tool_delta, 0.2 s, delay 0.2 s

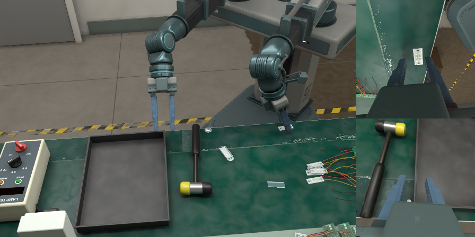R -68 713 743, 2 72 -69, -100 -1 -3, 34. L 288 762 795, 37 93 8, -22 0 98, 32. Camera 789, -3 68 74, 100 4 0

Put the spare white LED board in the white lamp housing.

R500500500500500500500 L499506503500503500500
